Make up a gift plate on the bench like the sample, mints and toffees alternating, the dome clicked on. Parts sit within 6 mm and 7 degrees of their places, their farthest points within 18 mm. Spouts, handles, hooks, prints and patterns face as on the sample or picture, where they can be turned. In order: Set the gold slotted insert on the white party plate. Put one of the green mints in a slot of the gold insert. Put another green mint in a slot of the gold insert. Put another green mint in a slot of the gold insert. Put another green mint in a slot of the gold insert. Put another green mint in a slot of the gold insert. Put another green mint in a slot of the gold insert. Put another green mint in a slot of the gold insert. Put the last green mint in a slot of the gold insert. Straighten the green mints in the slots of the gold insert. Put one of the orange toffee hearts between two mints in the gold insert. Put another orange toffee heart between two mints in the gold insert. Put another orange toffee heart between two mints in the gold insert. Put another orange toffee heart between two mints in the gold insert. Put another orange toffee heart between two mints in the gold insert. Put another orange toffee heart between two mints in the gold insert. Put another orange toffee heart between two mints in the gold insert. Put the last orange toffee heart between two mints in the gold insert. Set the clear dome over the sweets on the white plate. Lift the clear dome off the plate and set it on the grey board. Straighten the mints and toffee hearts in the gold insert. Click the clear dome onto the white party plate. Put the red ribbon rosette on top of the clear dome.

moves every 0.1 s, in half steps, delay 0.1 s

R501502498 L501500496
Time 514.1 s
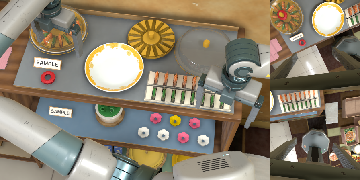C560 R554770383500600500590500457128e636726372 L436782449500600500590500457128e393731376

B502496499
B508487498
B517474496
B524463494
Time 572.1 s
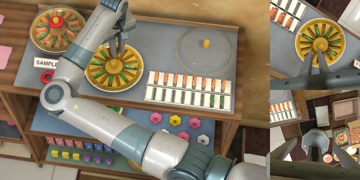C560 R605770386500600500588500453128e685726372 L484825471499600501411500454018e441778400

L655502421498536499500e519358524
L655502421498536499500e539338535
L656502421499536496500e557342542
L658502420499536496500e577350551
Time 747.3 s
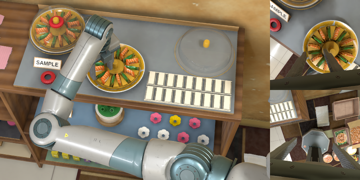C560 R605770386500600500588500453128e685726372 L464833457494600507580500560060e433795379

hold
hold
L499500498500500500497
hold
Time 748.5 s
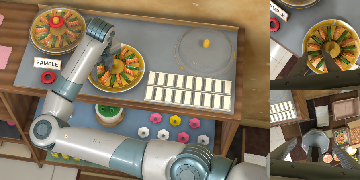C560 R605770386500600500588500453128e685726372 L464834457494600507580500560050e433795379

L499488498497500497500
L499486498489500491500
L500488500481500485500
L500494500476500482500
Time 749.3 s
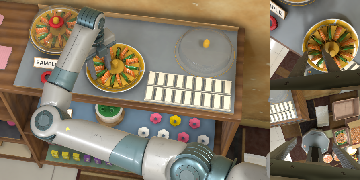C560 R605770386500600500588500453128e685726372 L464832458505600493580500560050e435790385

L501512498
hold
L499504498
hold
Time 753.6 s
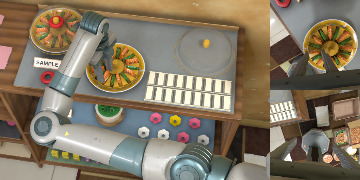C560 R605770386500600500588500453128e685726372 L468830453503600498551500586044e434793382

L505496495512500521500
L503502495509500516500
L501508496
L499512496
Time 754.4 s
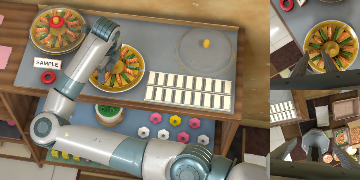C560 R604770386500600500588500453128e685726372 L468831453493600503551501586044e434794381

L501500498500500500509
hold
hold
hold
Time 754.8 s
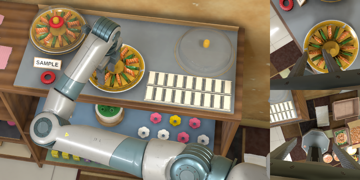C560 R605770386500600500588500453128e685726372 L468831453493600503551501586053e434794381

L501484498
L501468498500496500507
L511462495499478496500
L520470490498458492500e502478516
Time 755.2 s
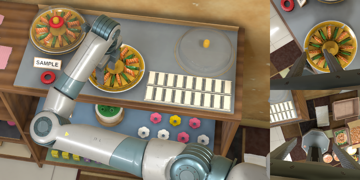C560 R605770386500600500588500453128e685726372 L469827453494600503548501588060e434793382

L528486488497442488500
L530498488497438488500
L523506492498454492500
L513504494499474496500
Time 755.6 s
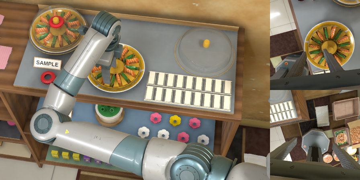C560 R605770386500600500588500453128e685726372 L473826451499600500518500598060e434791383

hold
L501500498
hold
hold
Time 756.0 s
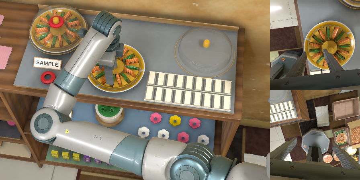C560 R605770386500600500588500453128e685726372 L474826451500600500514500599060e434791383

L501526498503500510500
L504546499503500518500
L504552499503502518500
L504538499
L501520498
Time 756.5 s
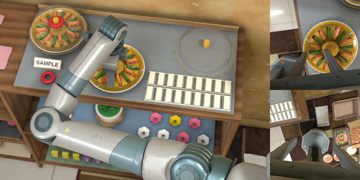C560 R605770386500600500588500453128e685726372 L474832452492600501514500599060e434791383

hold
hold
L501500498500500500497
hold
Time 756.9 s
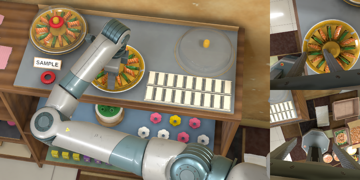C560 R604770386500600500588500453128e685726372 L474834451491600501514500599060e434791383

L501500498500500500497
hold
L499500498500500500497
hold
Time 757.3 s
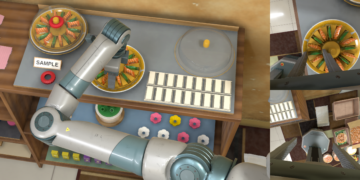C560 R605770386500600500588500453128e685726372 L474834451491600501514500599051e434791383

L499500498501500502497
hold
L501500498
L501496498
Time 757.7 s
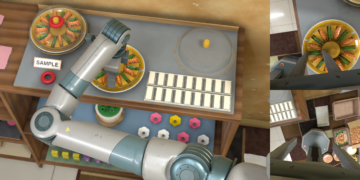C560 R605770386500600500588500453128e685726372 L474834451490600501514500599050e434791383

L501492498501500498500
L499488498499500488500
L499488498498500478500
L498492499496500472500
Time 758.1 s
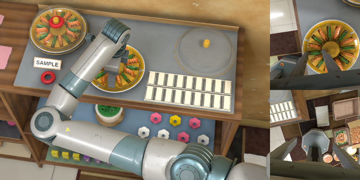C560 R605770386500600500588500453128e685726372 L474833452493600501514500599050e434792383

L497496497496500470500e495508483
L499502498496500478500
L499508496e493486491
L501512498
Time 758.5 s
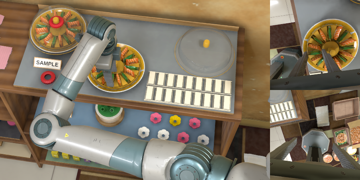C560 R604770386500600500588500453128e685726372 L474832452508600499514500599050e434794380

L501512498
L501508498
hold
hold
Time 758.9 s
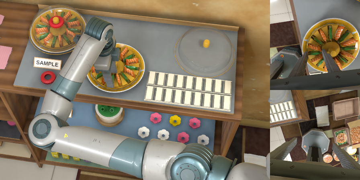C560 R605770386500600500588500453128e685726372 L474834451509600498514500599050e433793379

L499502498500500500509
hold
hold
L501500498
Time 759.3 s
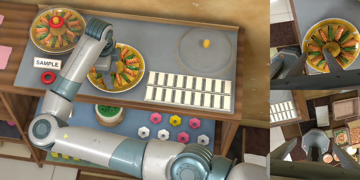C560 R605770386500600500588500453128e685726372 L473834451509600498514501599059e433793379

hold
hold
L501474498
L503452497502496501497
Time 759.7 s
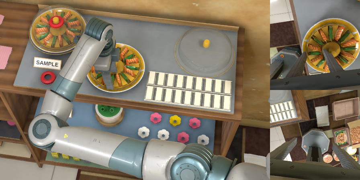C560 R605770386500600500588500453128e685726372 L474834451509600498514501599059e433793379

L512444499502478506500
L524456497501456510497
L533478499500440515500
L535494499500438515500
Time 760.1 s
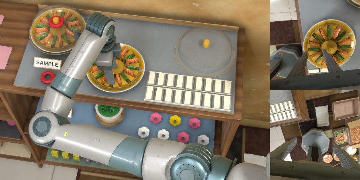C560 R605770386500600500588500453128e685726372 L476826452506600500500500600053e434790383

L526504497499454511500
hold
hold
hold
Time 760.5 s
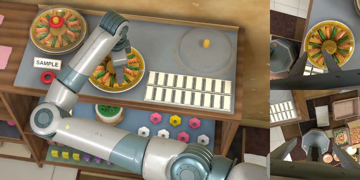C560 R605770386500600500588500453128e685726372 L480826452500600500476500597053e434788385

hold
hold
L499512498502500491500
L498526499504500484500e492520473
L497532497504500484500
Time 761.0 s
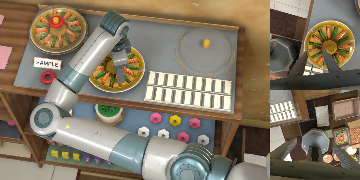C560 R605770386500600500588500453128e685726372 L480827452502600500475500597053e434790384

L497528497
hold
L501508498
hold
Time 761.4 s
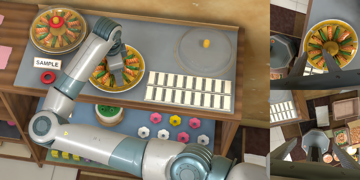C560 R604770386500600500588500453128e685726372 L479831452508600502475500597053e433792381

L501502498500500500497
hold
L499500498500500500497
L499500498500500500497
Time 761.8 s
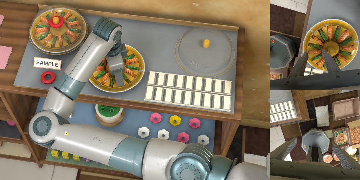C560 R605770386500600500588500453128e685726372 L479831452508600502475500597050e433792381

L501500498500500500497
L501500498500500500497
L501500498501500502497
hold
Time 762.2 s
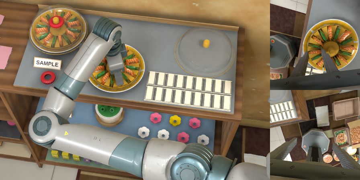C560 R605770386500600500588500453128e685726372 L479831452508600502475500597044e433792381

L501500498502500499497
hold
hold
L499494498500500500500
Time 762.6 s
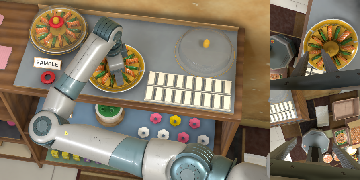C560 R605770386500600500588500453128e685726372 L479831452508600502475500597044e433792380

L501490498499500502500
L501488498498500509500
L505488496497500518500
L505492496494500524500
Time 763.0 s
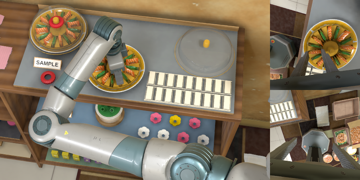C560 R604770386500600500588500453128e685726372 L479830452506600501475500597044e434790383

L505496496495500526500
L505502496495500518500
L503508497
L501512498
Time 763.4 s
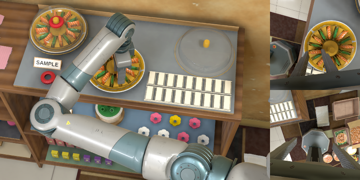C560 R605770386500600500588500453128e685726372 L480829452493600498475500597044e435784388

L499512498
L499510498
hold
hold
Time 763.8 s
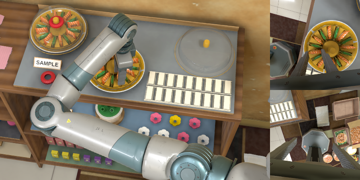C560 R604770386500600500588500453128e685726372 L480831452492600498475500597044e435785388

L501502498500500500509
hold
hold
hold
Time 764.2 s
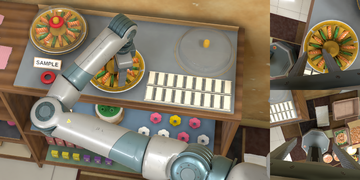C560 R605770386500600500588500453128e685726372 L480831452492600498475500597053e435785388

hold
hold
hold
hold
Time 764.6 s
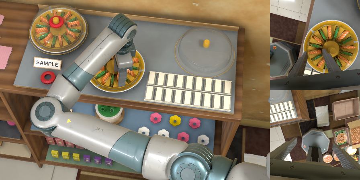C560 R605770386500600500588500453128e685726372 L480831452492600498475500597053e435785388

hold
hold
hold
hold
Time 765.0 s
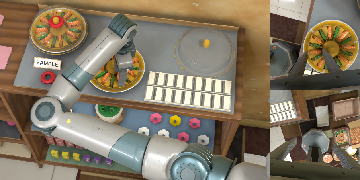C560 R605770386500600500588500453128e685726372 L480831452492600498475500597053e435785388

L501482496
L503468497502502499500
L516458504502510499500
L535462513500524500497
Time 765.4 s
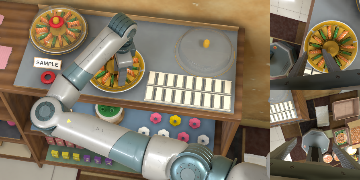C560 R605770386500600500588500453128e685726372 L480828452493600498476500597053e435784388

L571468530500550500500
L605474548499574498497
L630484557499592496500
L644490562499600496497
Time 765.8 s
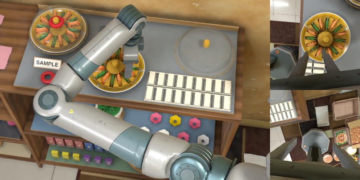C560 R604770386500600500588500453128e685726372 L490823456493600500498500600047e438777396

L648498562498604494500
L651500564498606494497
L649500564498606494500e605396593
L651500564498606494497e619402591
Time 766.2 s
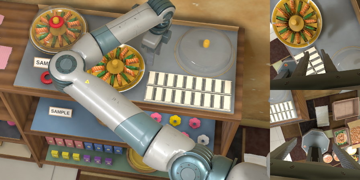C560 R605770386500600500588500453128e685726372 L516822468495600502560501580041e455754416

L651500564498606494500e629404584
L650502562497606497497e643412580
L646504561497604497500e650426574
L639506559497598497500e651438564
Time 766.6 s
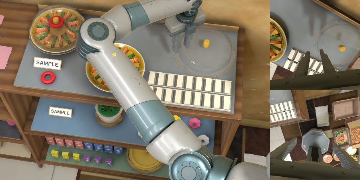C560 R605770386500600500588500453128e685726372 L540822479498600501595501532035e477740430

L611506548499578498500e624460548
L580506534499556498500e588482533
L542506517501532498500e549492518
L519504507501514498500e523498508
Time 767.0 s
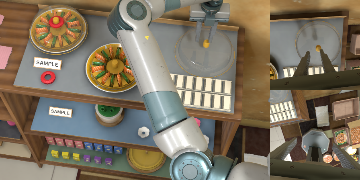C560 R605770386500600500588500453128e685726372 L557823487499600500600501491035e492735436

Le509500504
hold
hold
hold
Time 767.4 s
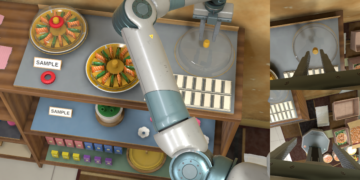C560 R604770386500600500588500453128e685726372 L559824488500600500599500485035e495735437

L501520498
L501540496
L501550496
L501544498
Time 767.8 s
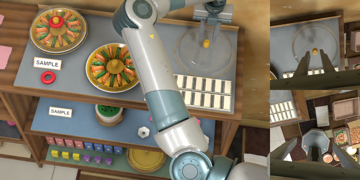C560 R605770386500600500588500453128e685726372 L559827488500600500599500485035e495737438

L501530498
L501518498
hold
hold
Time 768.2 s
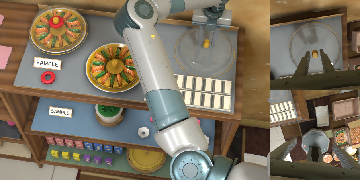C560 R605770386500600500588500453128e685726372 L559832488500600500599500485035e495738439

hold
L501500498500500500495
hold
L499500498500500500495
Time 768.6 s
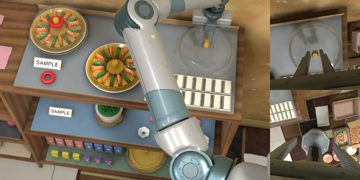C560 R605770386500600500588500453128e685726372 L559833488500600500599500485030e495738439

hold
L499500498500500500495
hold
L501500498500500500495
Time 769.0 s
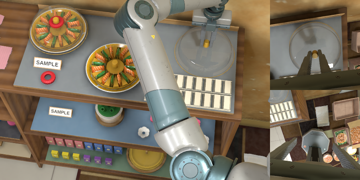C560 R605770386500600500588500453128e685726372 L559833488500600500599500485022e495738439

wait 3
L501490496
L501478496
L501450498
L499428498
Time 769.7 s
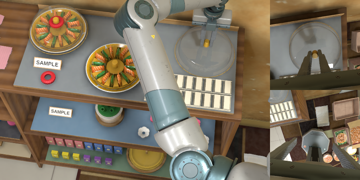C560 R605770386500600500588500453128e685726372 L559831488500600500599500485021e495737438

L501418498
L498422494
L485438492
L464452489
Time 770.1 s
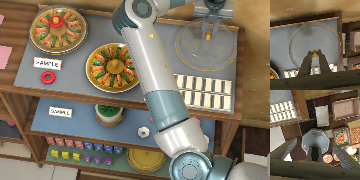C560 R605770386500600500588500453128e685726372 L559818488500600500599500485021e494731436

L426464479e434502471
L390472471
L363480462
L349490459
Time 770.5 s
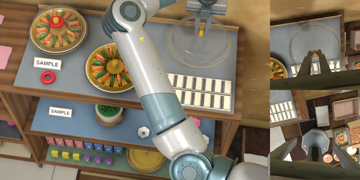C560 R605770386500600500588500453128e685726372 L547812485500600500599500485021e479733429

L347498458
L347500458
L345502458
L345502458e397598427
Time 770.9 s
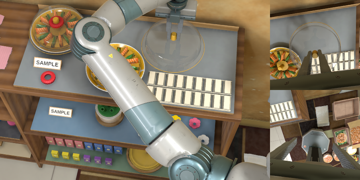C560 R605770386500600500588500453128e685726372 L521811478501600500599499485021e458743416

L343502459
L343502459
L347504460
L356506459
